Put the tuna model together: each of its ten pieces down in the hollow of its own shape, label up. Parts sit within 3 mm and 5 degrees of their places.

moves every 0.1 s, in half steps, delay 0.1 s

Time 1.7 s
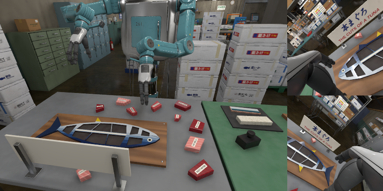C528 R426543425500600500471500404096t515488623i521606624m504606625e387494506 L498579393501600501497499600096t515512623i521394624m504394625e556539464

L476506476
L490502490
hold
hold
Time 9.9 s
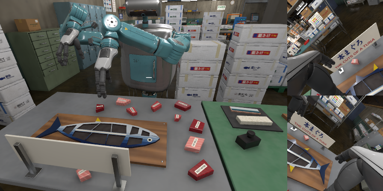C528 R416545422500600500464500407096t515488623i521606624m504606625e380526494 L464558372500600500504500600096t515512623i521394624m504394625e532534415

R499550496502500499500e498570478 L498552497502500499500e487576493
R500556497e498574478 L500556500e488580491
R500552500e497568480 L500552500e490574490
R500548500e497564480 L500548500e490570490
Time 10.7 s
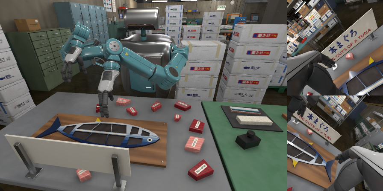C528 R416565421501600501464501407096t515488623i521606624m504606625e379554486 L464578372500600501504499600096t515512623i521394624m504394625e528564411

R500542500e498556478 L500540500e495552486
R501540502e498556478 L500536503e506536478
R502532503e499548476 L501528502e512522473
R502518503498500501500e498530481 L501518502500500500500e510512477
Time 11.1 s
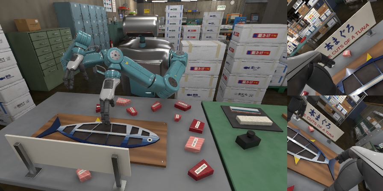C528 R416573421501600501464501407096t515488623i521606624m504606625e378566482 L464586372500600501504499600096t515512623i521394624m504394625e527574408

R501504502 L501504502498500501500
R500496503
hold
hold
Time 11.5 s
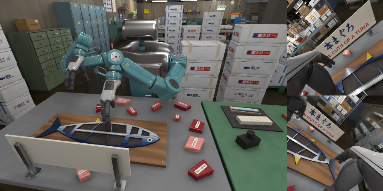C528 R416574422500600500464500407096t515488623i521606624m504606625e378569479 L464587372499600500504500600096t515512623i521394624m504394625e528576405

hold
L498484501496500498500e502482496
L496470501490500497500e504466495
L477478493486502498500e496460498
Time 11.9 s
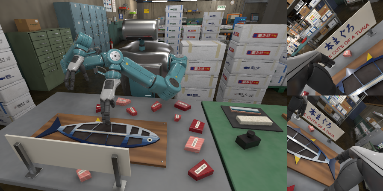C528 R416574422500600500464500407096t515488623i521606624m504606625e378570479 L464585372500600498504502600096t515512623i521394624m504394625e528575405

L456502486485504497500e485462504
L459542486485504497500e496478501
L475574491486502498500e508506497
L490582497487502500500e512530496
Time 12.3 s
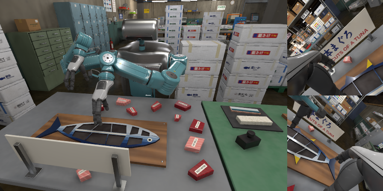C528 R416574422500600500464500407096t515488623i521606624m504606625e378569480 L457589369503599487506513599096t515512623i521394624m504394625e527567405

L494572502487502500500
L497554502486500498500
L498540501488500497500
L500522500492500499500
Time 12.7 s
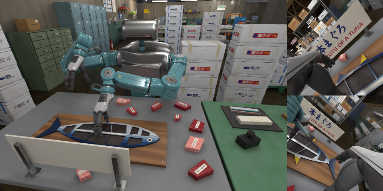C528 R416574422500600500464500407096t515488623i521606624m504606625e378570479 L456602369504597477507523597096t515512623i521394624m504394625e529574405

L500508500
hold
hold
Lt505497501i500497499m500499500
Lt534476501i501487494m500492499
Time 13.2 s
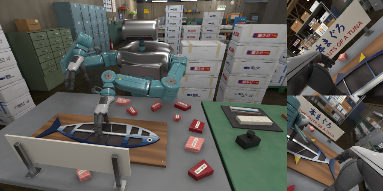C528 R416574422500600500464500407096t515488623i521606624m504606625e378570479 L456604369504597475507525597096t515512623i521394624m504394625e529576405

Lt557446489i503478488m500478495
Lt553420469i505468477m500465486
Lt516411453i504474479m500468484
Lt486432460m500479486
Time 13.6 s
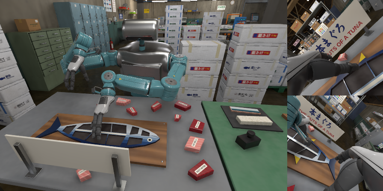C528 R416574422500600500464500407096t515488623i521606624m504606625e378570479 L456604369504597475507525597069t578450607i525368609m504365617e529576405

Li501495494m500490491
Lt488485490i501497496m500493492
Lt493495497
L496512498t496498500
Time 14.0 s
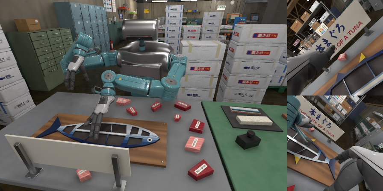C528 R416574422500600500464500407096t515488623i521606624m504606625e378570479 L456604369504597475507525597028t559398574i526360601m504349604e529576405

L491532495t497499500
L481554489
L474570480
L474574472
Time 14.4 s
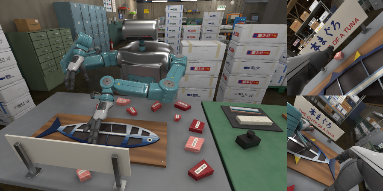C528 R416574422500600500464500407096t515488623i521606624m504606625e378570479 L453612367504597475507525597028t556396574i526360601m504347602e527579406

L479562466500500500500e478516514
L486544463
L492526461
L496514462
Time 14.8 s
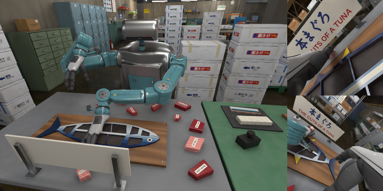C528 R416574422500600500464500407096t515488623i521606624m504606625e378569479 L449624360505597475507524597028t556396574i526360601m504347602e522583409

L497506467
L499504473
L500504477
L501508484i500497496
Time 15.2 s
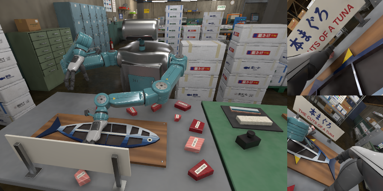C528 R416574422500600500464500407096t515488623i521606624m504606625e378570479 L449626353504597475507525597028t556396574i526359600m504347602e520583410

L499512493i500497496e497496500
L500514500i500497495e497496500
L500510500i501498496
L503508500503504500500i501498496
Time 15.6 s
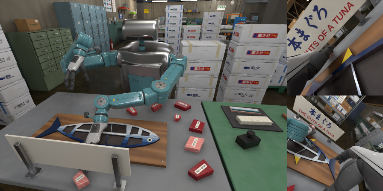C528 R416574422500600500464500407096t515488623i521606624m504606625e378570479 L449627352504596474507526596029t556396574i526356597m504347602e519582410

L510506503503510500500i501499497
L521506504502522499500i502499497
L531504504502534499500i502500497
L539502505503544500500i502499496
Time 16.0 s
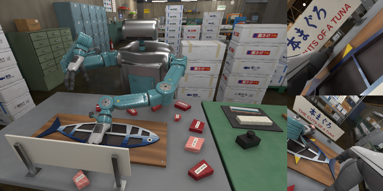C528 R416574422500600500464500407096t515488623i521606624m504606625e378570480 L451628353501596473518526595030t556396574i527355596m504347602e525583408

L544500501503552500500i500498496
L546498497502556499500i499501502e607492478
L545498493502558499500e597484485
L541498491501554502500e582482492
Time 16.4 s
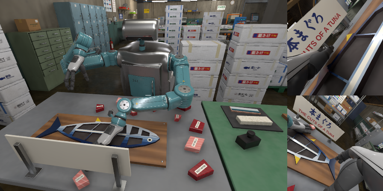C528 R416574422500600500464500407096t515488623i521606624m504606625e378570479 L460628353492597475552525582030t556396574i527355594m504347602e546584402

L534500489501550502500
L526500488501540502500
L517498489501528502500
L509496493500516500500
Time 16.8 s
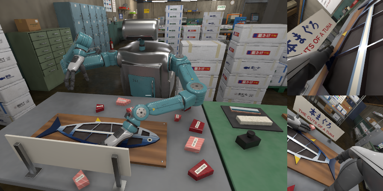C528 R416574422500600500464500407096t515488623i521606624m504606625e378570479 L466628350484597480576525560029t556396574i527357596m504347602e560580401

L503496498
L501490502
L501480504
L503462513
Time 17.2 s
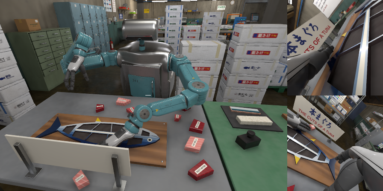C528 R416574422500600500464500407096t515488623i521606624m504606625e378570479 L467627350483597480578525557029t556396574i527357596m504347602e561579401

L504444532
L507428548
L508420559e530458500
L508426557
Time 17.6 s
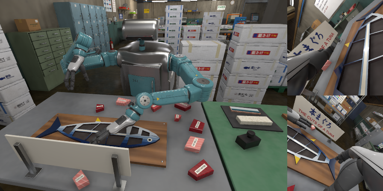C528 R416574422500600500464500407096t515488623i521606624m504606625e378570479 L468614358483596480578526557029t556396574i527357596m504347602e565575401

L506442541
L504464522
L502486509
hold
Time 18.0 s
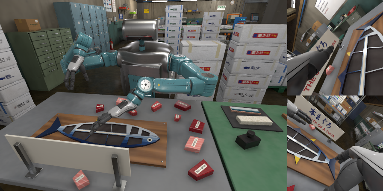C528 R416574422500600500464500407096t515488623i521606624m504606625e378570479 L469603365483597480578525557029t556396574i527357596m504347602e569568401

hold
Lt503502501i500502502m500500501
Lt518518512i498509511m500506507
Lt521547530i496521519m500517514
Lt501576545i495530523m500533520
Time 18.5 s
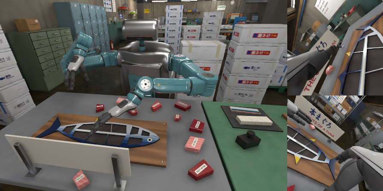C528 R416574422500600500464500407096t515488623i521606624m504606625e378570479 L469603365483597480578525557034t566405579i526361602m504350606e569568401

Lt458591540i496529518m500533516
Lt446573523m500529509
Lt453544506
Lt477521497i500502501m500508501
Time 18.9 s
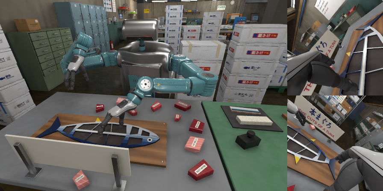C528 R416574422500600500464500407096t515488623i521606624m504606625e378570479 L469603365483597480578525557093t532499626i521393624m504389624e569568401

Lt489509497
Lt501501500i500498499
Lt531477501i501491496m500493499
Lt556446489i503475485m500479495
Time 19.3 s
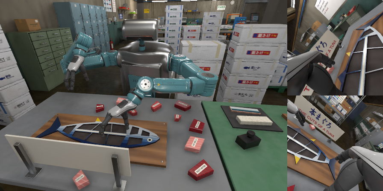C528 R416574422500600500464500407096t515488623i521606624m504606625e378570479 L469603365483597480578525557096t519511624i521394624m504393625e569568401

Lt553419469i505465476m500468489
Lt516410453i505471477m500468485
Lt488433461m500475483
Lm500487489
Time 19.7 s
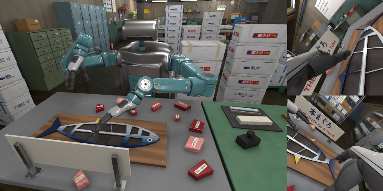C528 R416574422500600500464500407096t515488623i521606624m504606625e378570479 L469603365483597480578525557046t578420588i526362603m504357612e569568401

Lt485487494i500496495m500493492
Lt490494498i500497496
L498504501501498502500t494497499
L494512502501492502500
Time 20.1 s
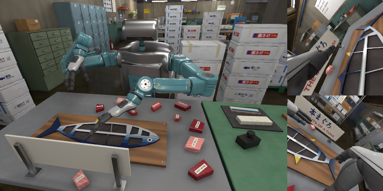C528 R416574422500600500464500407096t515488623i521606624m504606625e378570479 L469603365483597480578525557029t558397575i526359601m504348602e569568401

L490520503500484503500
L485528504498476504500
L481530502498472504500
L478532497498470504500
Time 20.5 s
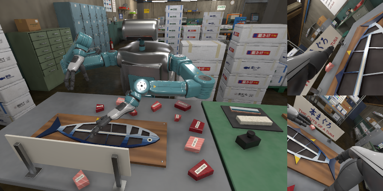C528 R416574422500600500464500407096t515488623i521606624m504606625e378570479 L467608366484596478569527567028t555396575i526360601m504347602e566571401

L475534491496468505500
L473536488496466505500
L472534484496466505500e441522502
L471534479496468505500e438518505
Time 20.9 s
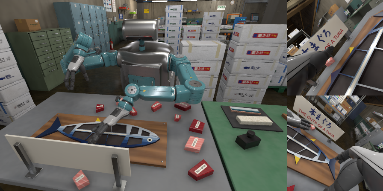C528 R416574422500600500464500407096t515488623i521606624m504606625e378570479 L462615364486595473550530581028t555396575i526360601m504347602e556577400

L473532478495468504500
L473530478495470504500
L474526477497474502500
L480524477497480502500
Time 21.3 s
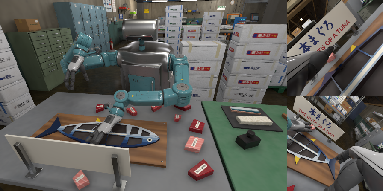C528 R416574422500600500464500407096t515488623i521606624m504606625e378570479 L456622359490594468530534589028t555396575i526360601m504347602e544581402

L484516482497484502500
L489512489497488500500
L494506492497494500500
hold
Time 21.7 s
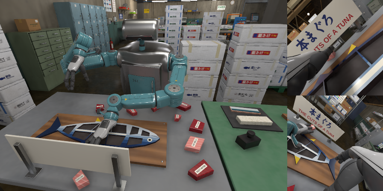C528 R416574422500600500464500407096t515488623i521606624m504606625e378570479 L453625355493594465520535592028t555396575i526360601m504347602e535584404

L500500500
hold
hold
L495500494505500506500
L492498486509500511500
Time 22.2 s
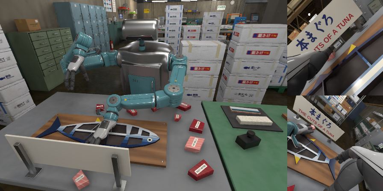C528 R416574422500600500464500407096t515488623i521606624m504606625e378570479 L453625355492593465519536591028t555396575i526360601m504347602e535584405

L494500482506500508500
L495504481502500503500
L494506482
L495506481
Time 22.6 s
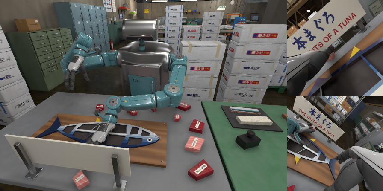C528 R416574422500600500464500407096t515488623i521606624m504606625e378570479 L451626351488594469517533593028t555396575i526360601m504347602e534584405

L497506482
L496504485
L497502490
L498502491
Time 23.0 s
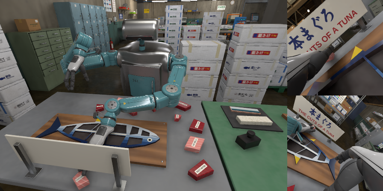C528 R416574422500600500464500407096t515488623i521606624m504606625e378570479 L450627348488594469517533593028t555396575i526360601m504347602e532584405

hold
L500500497m501499500
hold
hold
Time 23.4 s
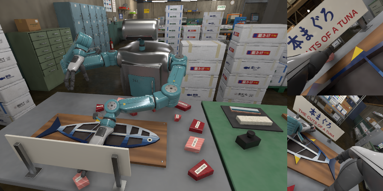C528 R416574422500600500464500407096t515488623i521606624m504606625e378570479 L450627347488594469517533593028t555396575i526360601m504346602e531585406

L501502494
L498502491
L498504491
L498504494
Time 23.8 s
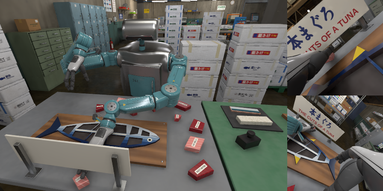C528 R416574422500600500464500407096t515488623i521606624m504606625e378570479 L450627346488594469517533593028t555396575i526359601m505346602e531585406

L499506498502500499500
L500506500503500498500
L500506500503500498500i501497496m500501501
L500506500505500496500i501497496m500501501
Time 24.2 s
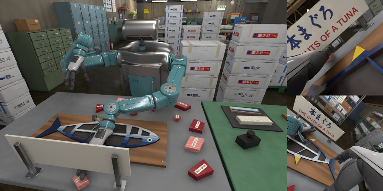C528 R416574422500600500464500407096t515488623i521606624m504606625e378570479 L450628345489595469518532593029t555396575i526358599m505346602e530585406

L500506503i501497496m499501500
L499504506i501498496
L499504508i501498496e500494497
L499502508504502499500i501498496
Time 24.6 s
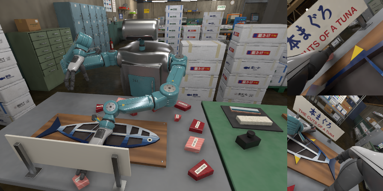C528 R416574422500600500464500407096t515488623i521606624m504606625e378570479 L450628346490595470518531593030t555396575i526357597m504345600e529584406

L506502511504510499500i501499497
L513502510503520498500i501498495
L520502510505526496500i501498495m500502503
L522500508505530496500i501497493m501502503
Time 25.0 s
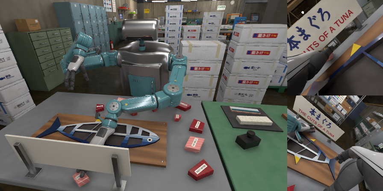C528 R416574422500600500464500407096t515488623i521606624m504606625e378570479 L451628348488595473527530592031t555396575i527356596m504345599e534584405

L522500508503532498500i501497493
L525500506503534498500i500498496m501504505
L525500503503534498500i499502503
L525500503505534496500i499505508m501505506
